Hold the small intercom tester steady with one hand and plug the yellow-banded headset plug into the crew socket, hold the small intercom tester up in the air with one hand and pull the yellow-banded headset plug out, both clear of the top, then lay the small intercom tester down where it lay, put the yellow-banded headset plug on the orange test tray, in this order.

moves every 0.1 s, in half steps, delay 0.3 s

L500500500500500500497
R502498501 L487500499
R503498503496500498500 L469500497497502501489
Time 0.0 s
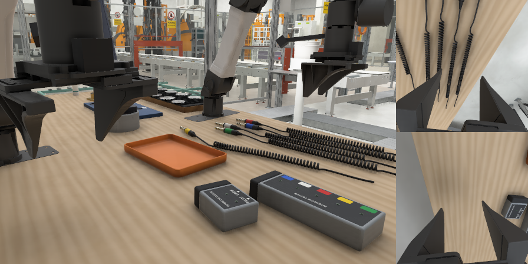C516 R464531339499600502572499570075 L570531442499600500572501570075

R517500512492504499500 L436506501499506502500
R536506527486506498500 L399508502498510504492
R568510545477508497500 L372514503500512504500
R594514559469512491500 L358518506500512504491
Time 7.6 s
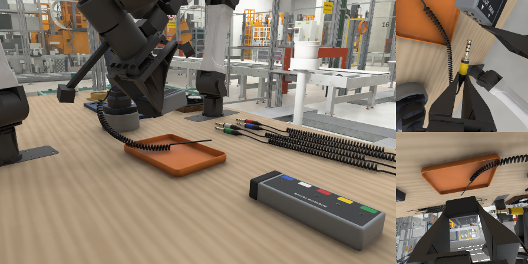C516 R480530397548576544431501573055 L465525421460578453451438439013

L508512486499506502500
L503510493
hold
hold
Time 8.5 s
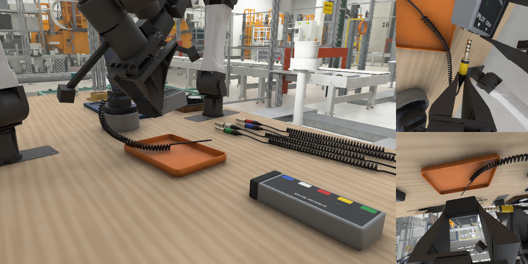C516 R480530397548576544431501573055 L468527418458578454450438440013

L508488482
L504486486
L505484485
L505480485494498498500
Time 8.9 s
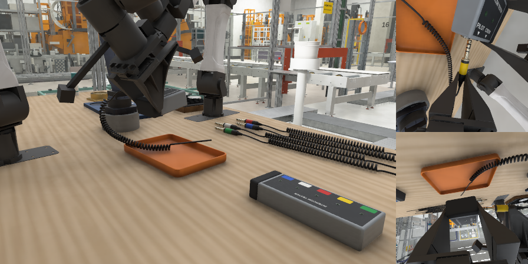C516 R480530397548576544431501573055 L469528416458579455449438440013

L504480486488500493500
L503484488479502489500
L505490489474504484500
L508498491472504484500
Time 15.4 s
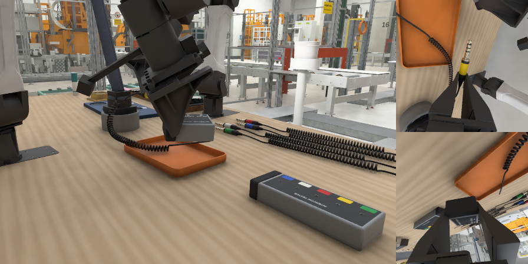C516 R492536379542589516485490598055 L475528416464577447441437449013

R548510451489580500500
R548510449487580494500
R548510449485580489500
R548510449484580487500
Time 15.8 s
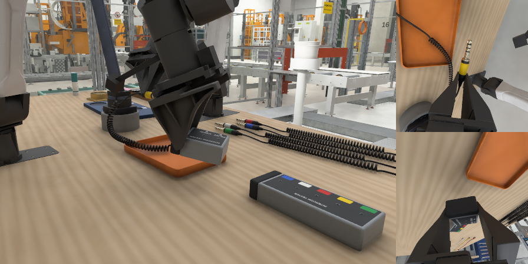C516 R497539372537593495527494596055 L475528416464577447441437449013

R547510448483576484500
R544512449484564482500
R538518453487548485500
R528532466491528490500
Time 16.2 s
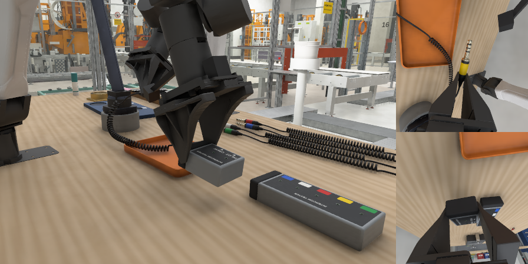C516 R503542363528591469573500568055 L475528416464577447441437449013

R520548480
R512552488495504496500
R506552492
R504542491
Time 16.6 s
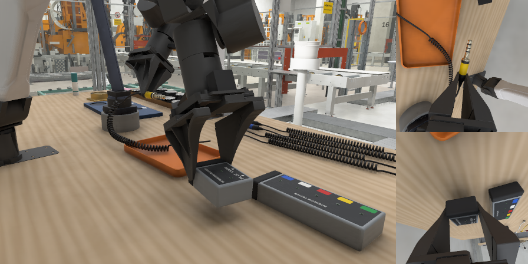C516 R507547357523587457588500547055 L475528416464577447441437449013

R502530490
R503518493
R498518495499502502500
hold
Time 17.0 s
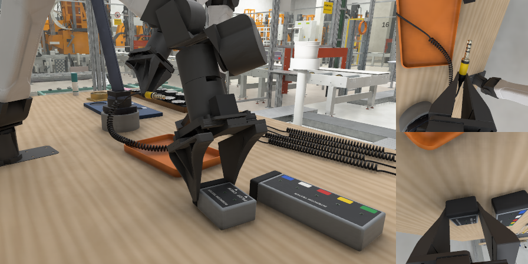C516 R508554357524587456588499547055 L475528416464577447441437449013

hold
R499512497 L503498503
R502510496500504500517 L502498501
R502506494 L500500496503498499500
R502500494 L500504489508494497500
R504482500498502499500 L512510472517488490500
R503462508497500497500 L524516454527482483500
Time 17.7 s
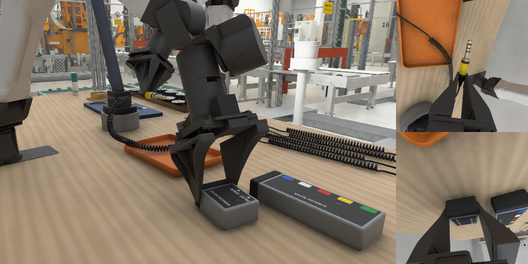C516 R509554356525586456588498547057 L475528415464577447441437449013

R492446508 L542528433536476478500
R479430504 L553540423542472473500
R462420492500500496500 L553550427546470470500
R447420477501498498500 L544554443547472468500
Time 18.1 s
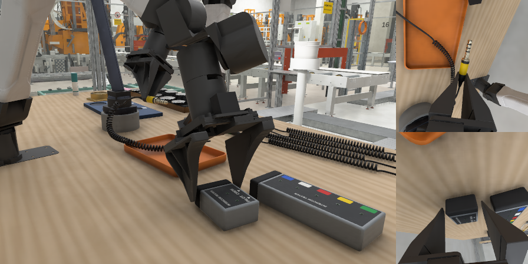C516 R509553357525586456589498546072 L476530413471583453441445441013

R441426459501498498500 L529554469547474468500
R441434450 L514552489542478468500
R453450458500500500500 L509544500534482473500
R466464472500500500500 L504534502524486480500
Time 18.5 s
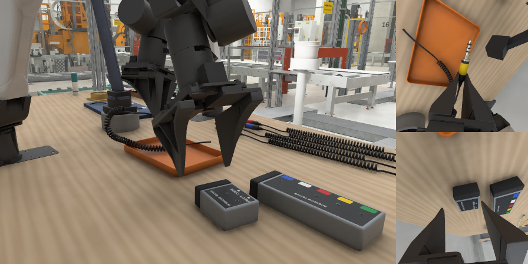C516 R504542356526586456588497547072 L484537401491596473445472421013

R483474484 L497520501
R493478491
hold
hold
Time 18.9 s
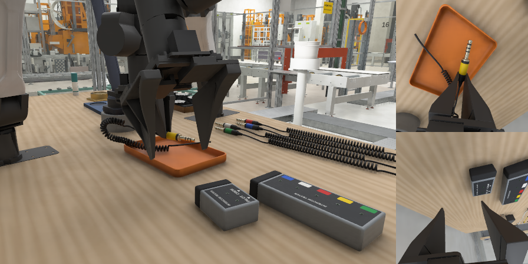C516 R495535349525586456588498547072 L486545400508599494452499412013

L499506497
L498514499
L499528502502500496500
L501544503502500494500
L504556506503498493500
L504554506
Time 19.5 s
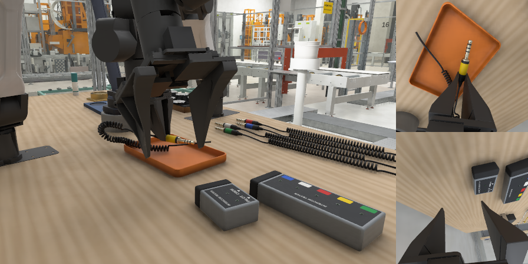C516 R495534348525586456588498547072 L486546400510599496453501412013

L502546505
L501534503
L501526503
L503520503
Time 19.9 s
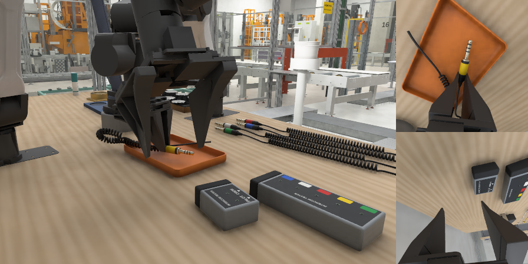C516 R495534348525586456588498547072 L486552400511599496453502411013

hold
hold
L503520503502500496513
hold
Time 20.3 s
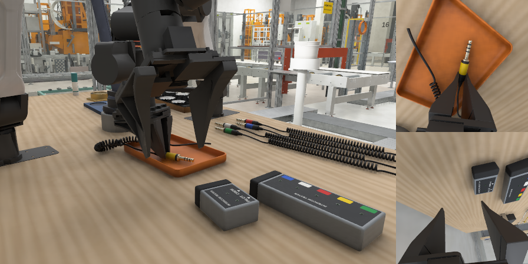C516 R495534348525586456588498547072 L486555400511599496454502411013

hold
hold
hold
hold
L502518505
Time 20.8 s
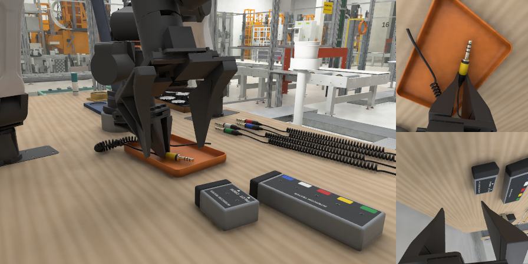C516 R495534348525586456588498547072 L486555400512599496453502412013

hold
L502508501501500498506
L499492497498500499500
L497474497498500499500
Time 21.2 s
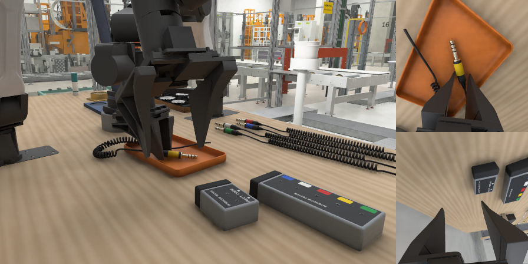C516 R495534348525586456588498547072 L486555400512599496453502412026

L500452496
L499422493496500500500
L494396493
L495390496495500502500
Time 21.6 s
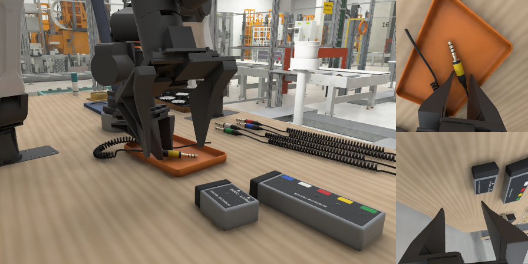C516 R495534348525586456588498547072 L486554400512599496453502412032

L497406497497500501500
L500434500
L499458502498500499500
hold
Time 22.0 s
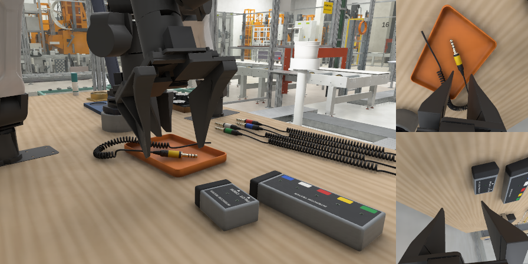C516 R495534348525586456588498547072 L486541400512599496453502412032

hold
hold
hold
L497488497
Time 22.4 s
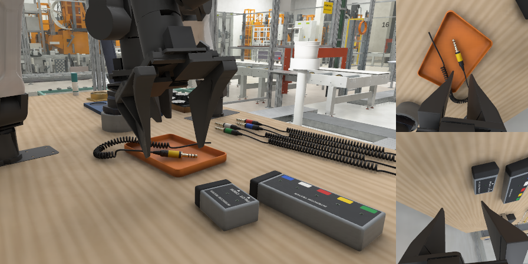C516 R495534348525586456588498547072 L486536400513599497453503412032

hold
hold
hold
hold
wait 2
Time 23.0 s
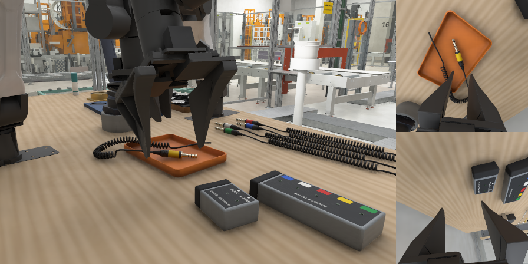C516 R495534348525586456588498547072 L486536400512599497453503412032

hold
hold
hold
hold
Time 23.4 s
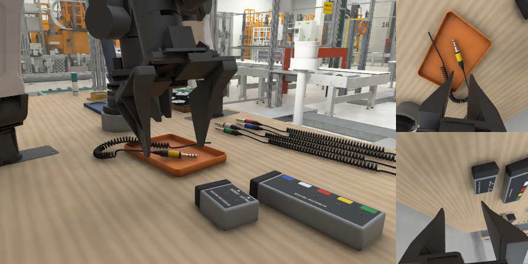C516 R495534348525586456588498547072 L486536400512599497453503412032

hold
hold
hold
hold
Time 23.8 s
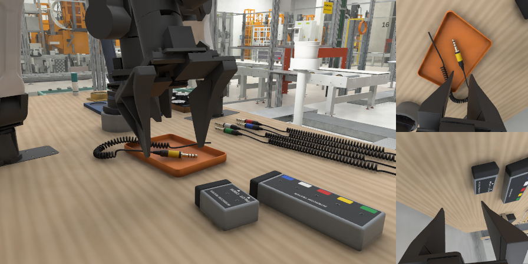C516 R495534348525586456588498547072 L486536400512599497453503412032

done
